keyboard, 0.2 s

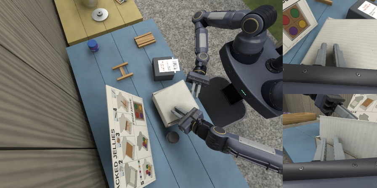R 262 767 258, -31 -4 -95, -95 -5 32, 13. L 154 739 173, -54 57 62, 75 0 66, 14. Base. Camera 861, -1 94 33, 100 1 0

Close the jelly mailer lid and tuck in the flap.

R> d8 r3 w16 i2 j3 L> f2 x1
